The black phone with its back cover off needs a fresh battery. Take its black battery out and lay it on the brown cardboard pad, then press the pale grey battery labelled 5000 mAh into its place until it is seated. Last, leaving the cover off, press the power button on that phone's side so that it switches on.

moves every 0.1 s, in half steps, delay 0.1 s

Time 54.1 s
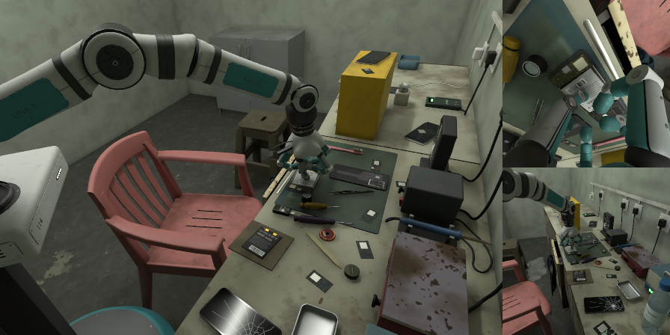C535 R533633426511599505543491590029t500487652i526492608m516522608r484522609l475492608e437534389

Rt500483504
Rt500492502
Rt500498501
R496506496t500501500
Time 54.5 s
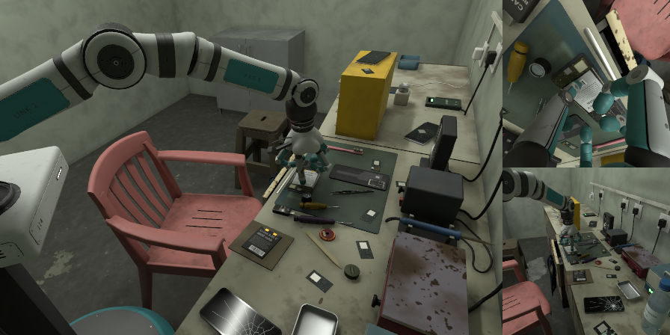C535 R532632426510599503543494590038t500473656i526492608m516522608r484522609l475492608e436534389

Rt500502499
R494504498t500504499
R492504501t500508498
R492504503t500512497
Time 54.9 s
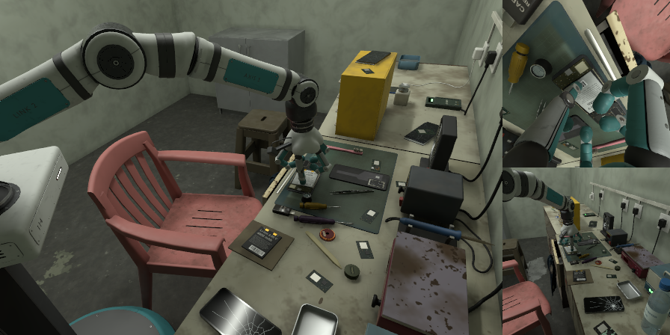C535 R531632426509600502543494590036t500477655i526492608m516522608r484522609l475492608e436533390

Rt500511497
Rt500509497
R498498498500500500500t500514494
hold
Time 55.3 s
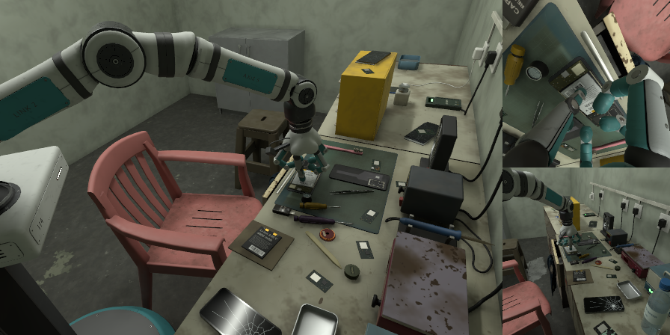C535 R530632427509600502543494590027t500490652i526492608m516522608r484522609l475492608e436533390

hold
hold
hold
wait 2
R499500484
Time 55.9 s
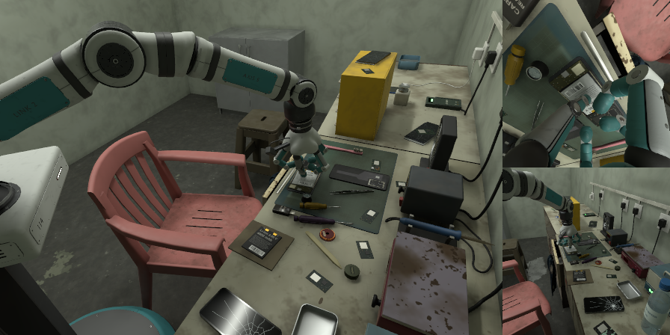C535 R530632427509600502543494590020t500500647i526492608m516522608r484522609l475492608e436533390

R500500472
R503500460
R503500456
R501502460
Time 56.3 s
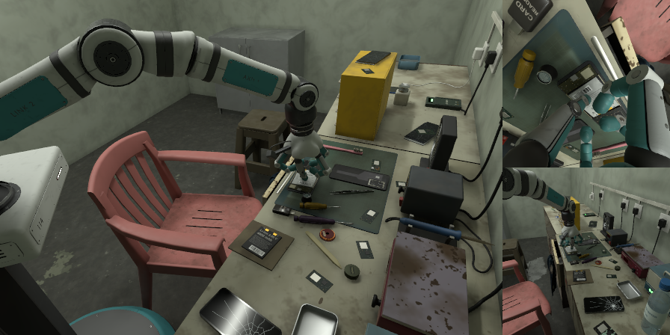C535 R531633422509600502543494590020t500500647i526492608m516522608r484522609l475492608e436532388

R500504470
R499508484
R500508496
R500504502t500499500
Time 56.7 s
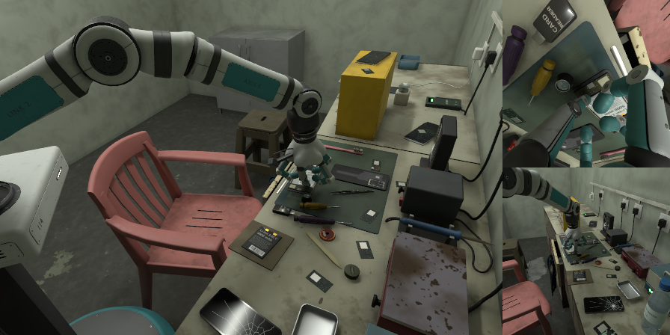C535 R531634416509600502543494590020t500501647i526492608m516522608r484522609l475492608e437531385

R500504504t500499500
R500502504
R500502504
R500500504t500498501
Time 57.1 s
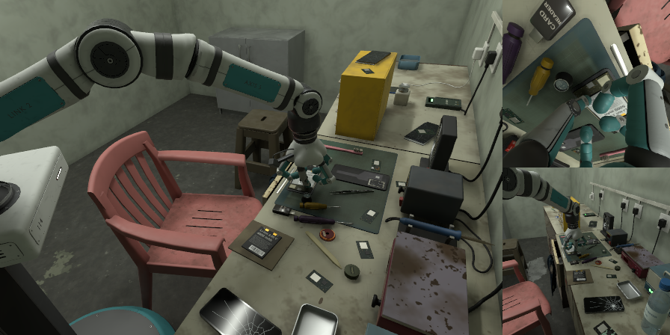C535 R532634416509600502543494590021t500501646i526492608m516522608r484522609l475492608e437532385

R500498504
Rt500498501
hold
R500500500
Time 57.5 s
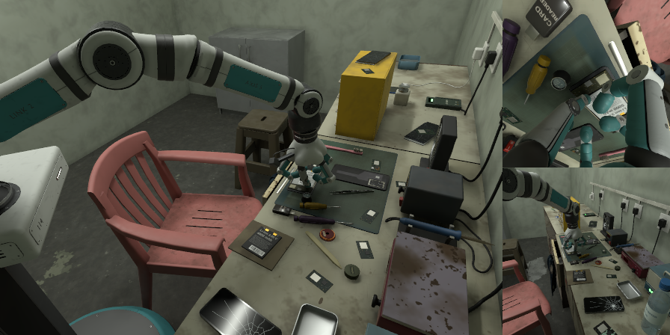C535 R532635417509600502543494590021t500499647i526492608m516522608r484522609l475492608e437533386

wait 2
Rt500501500
hold
R500500500
R500500502t500501499
R500502504
R500502504
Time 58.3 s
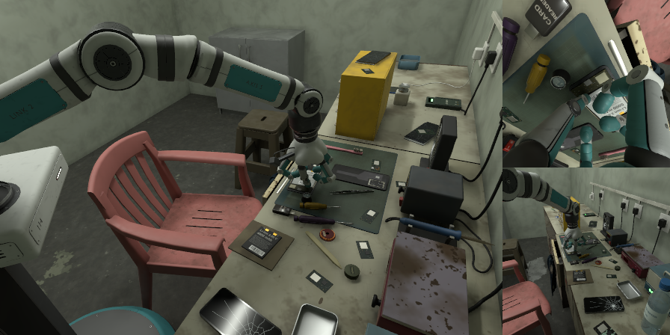C535 R532634418509600502543494590021t500498647i526492608m516522608r484522609l475492608e437533386

Rt500502499
Rt500503499
hold
Rt500503498
Rt500503498
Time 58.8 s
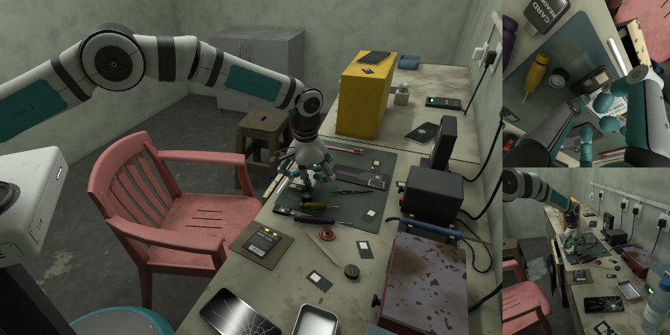C535 R533634418509600502543494590020t500499647i526492608m516522608r484522609l475492608e438534386

Rt500503498
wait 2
R498496500
R498490500
R500486506
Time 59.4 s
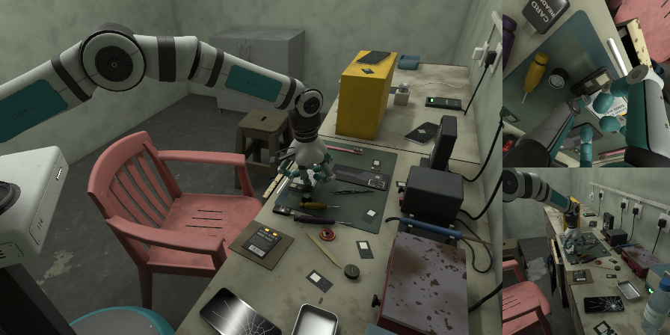C535 R533635418509600502543494590020t500500646i526492608m516522608r484522609l475492608e438534386

R501482516t500501500
R502482528t500499501
R504480534t500498501
R504482530
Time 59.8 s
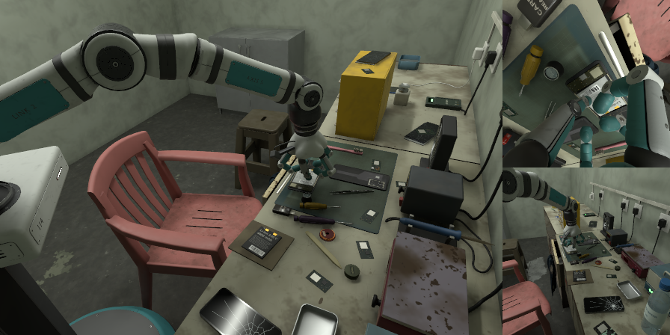C535 R533631423509600502543494590021t500501646i526492608m516522608r484522609l475492608e437535389

R504486522
R501492510
hold
hold
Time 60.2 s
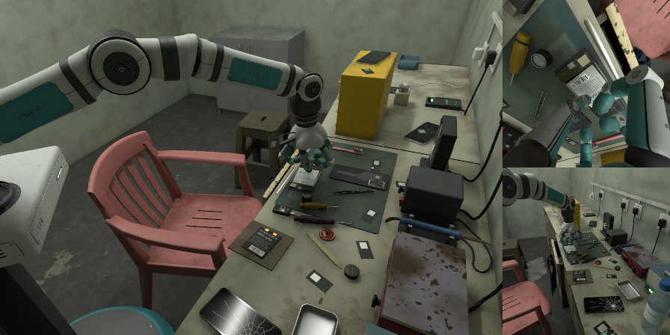C535 R534629428509600502543494590020t500500646i526492608m516522608r484522609l475492608e437537390

Rt500495501
Rt500492502
Rt500494501
Rt500499499
Rt500503497
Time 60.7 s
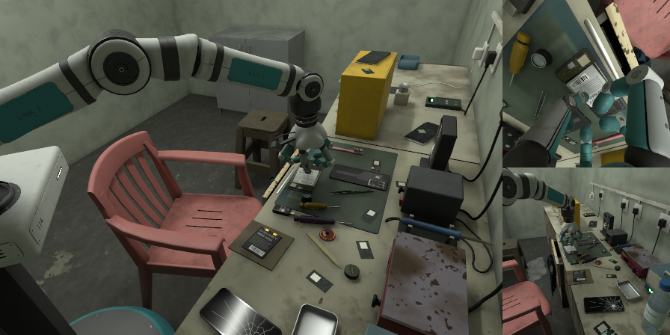C535 R534629428509600502543494590024t500493648i526492608m516522608r484522609l475492608e437537390

Rt500505497
Rt500505496
Rt500504496
Rt500503497
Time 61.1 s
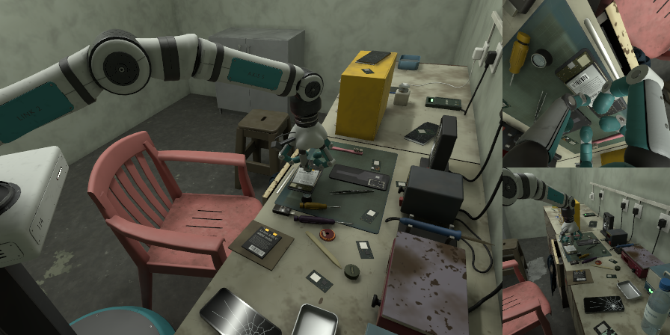C535 R534629428509600502543494590020t500500643i526492608m516522608r484522609l475492608e437537390

Rt500504496
Rt500504496
hold
R498498498500498500500
R500498498498492498500
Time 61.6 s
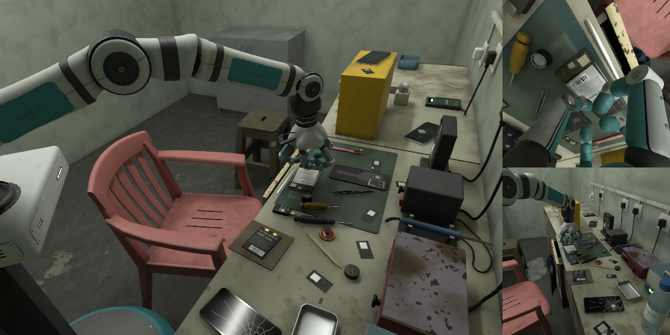C535 R534629428509600502543494590023t500504638i526492608m516522608r484522609l475492608e437537390

R504500498496484498500
R508502499494470496500
R512504503490458495500
R514504503485448493500
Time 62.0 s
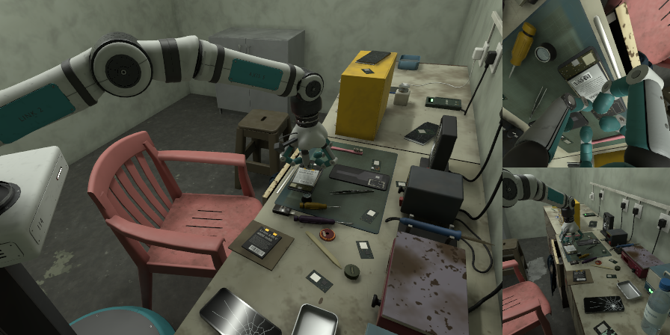C535 R535629428510599500531497595023t500505638i526492608m516522608r484522609l475492608e438539391

R516506503485442493500
R518504503485440493500
R516504503485442493500
R516504503485442493500
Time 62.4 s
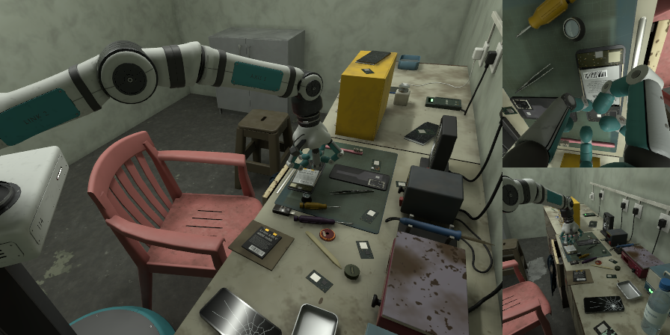C535 R539631429516599495489507599023t500505638i526492608m516522608r484522609l475492608e438543393

R516504503483442493500
R516506503483440493500
R518504503485440493500
R518504501485442493500
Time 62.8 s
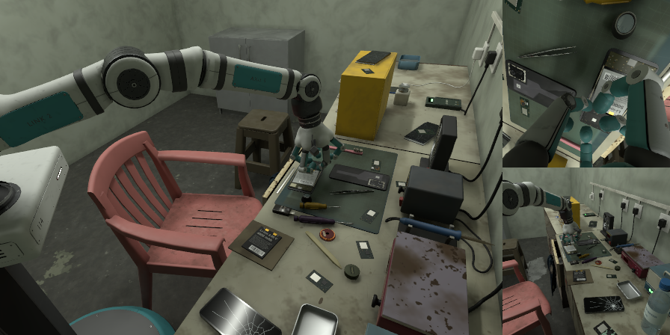C535 R544632430524597492449520583023t500505638i526492608m516522608r484522609l475492608e438546394

R516504501485442491500
R512506501487448493500
R510504501490458495500
R506508500494472496500
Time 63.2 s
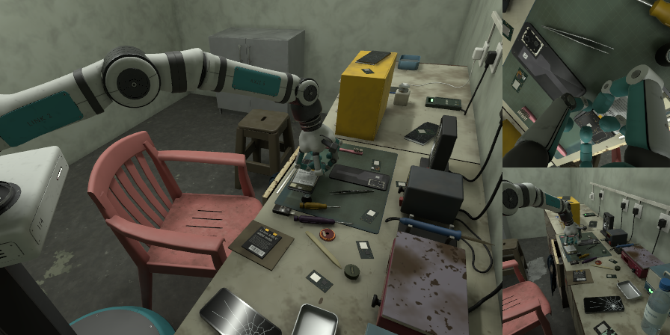C535 R548634431532595494420530552023t500505638i526492608m516522608r484522609l475492608e438545395

R504510498498486498500
R502512498
R500514498
R498516498
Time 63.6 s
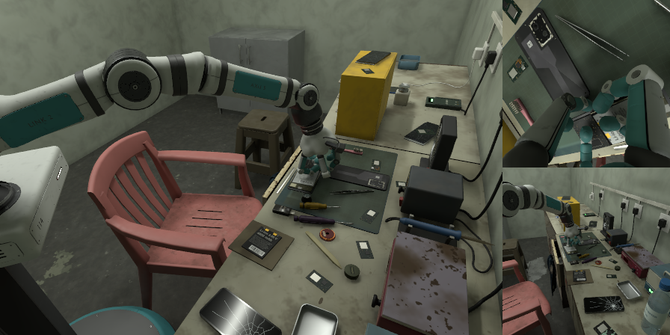C535 R549636431534594495415533540023t500505638i526492608m516522608r484522609l475492608e439547394

R498514498
R496518498t500501499
R496524498t500502497
R494530498t500502496
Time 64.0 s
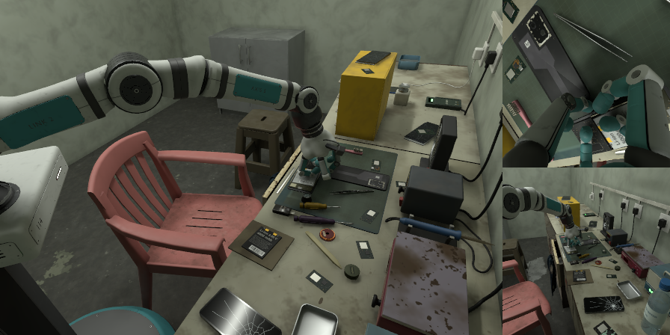C535 R550638431535594495415533540024t500506636i526492608m516522608r484522609l475492608e439548395

R494534496t500503495
Rt500506494
Rt500507495
R498528498t500506499
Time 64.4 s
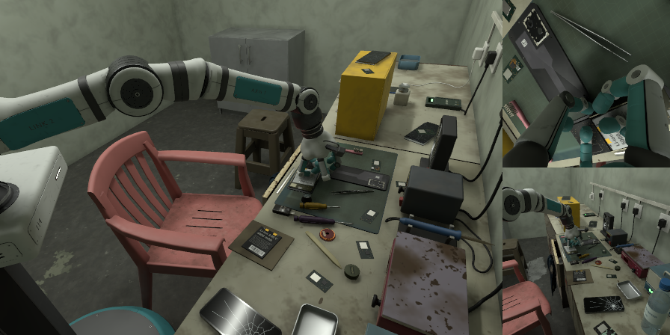C535 R549639431533594495414532540024t500507632i526492608m515520604r484522609l475492608e439550395

Rt500501504
Rt500496509
Rt500505498
R496530498t500508492
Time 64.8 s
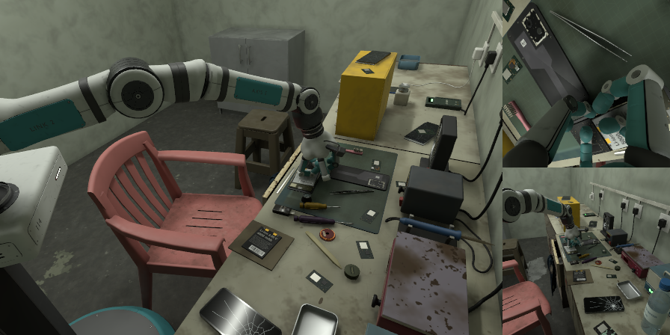C535 R549638431533594495414532540028t500513631i526492608m515521606r484522609l475492608e440551395

Rt500507491
Rt500505493
Rt500504494
Rt500503494
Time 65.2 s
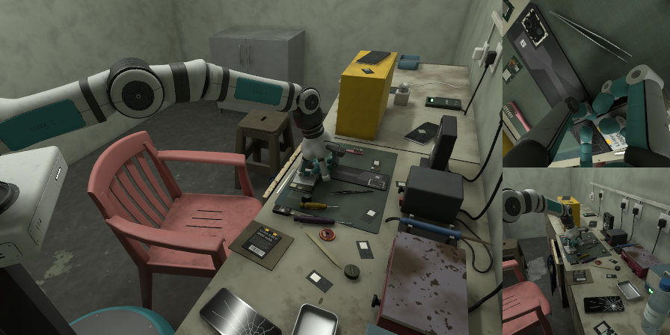C535 R549639431533594495414532540029t500515629i526492608m515521604r484522609l475492608e440551395

hold
Rt500505492
Rt500507490
R498526498t500510487
Rt500512485
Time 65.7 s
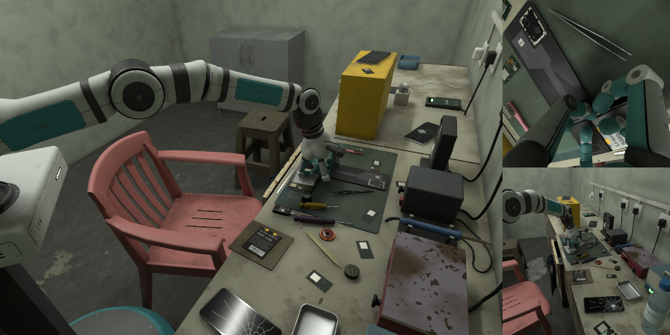C535 R549639431532595495414531540028t500514627i526492608m515520603r484522609l475492608e440552395

Rt500514482
Rt500515480
Rt500515479
R500520496t500515477
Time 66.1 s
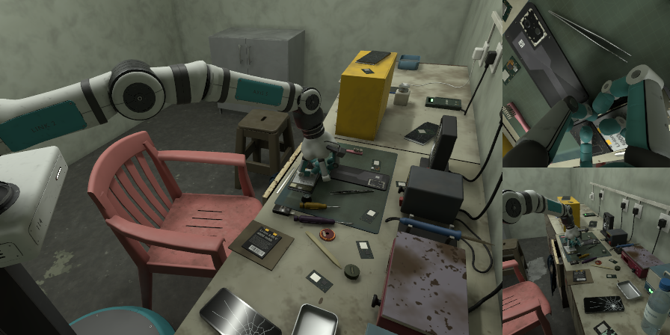C535 R549639431532595495414531541030t500516627i526492608m515521603r484522609l475492608e440552395

R504514496t500515476
R506506494t500513475
R508498493t500507484
R510484493t500493511
